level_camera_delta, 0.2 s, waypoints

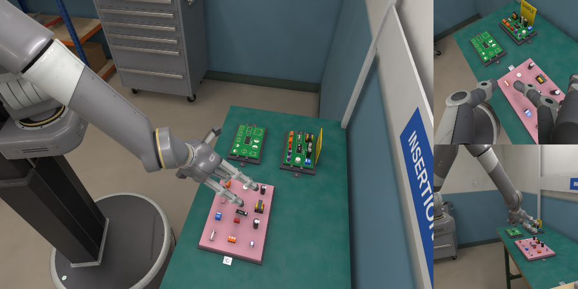R -15 646 528, 45 76 46, 60 12 -79, 32, tips 0 -29 176, 30 124 157, 0 26 178, -30 124 157. Camera 811, -3 73 69, 100 4 0

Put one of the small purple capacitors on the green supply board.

R509514492498495498501t500500500i500500500m500501501r500500500
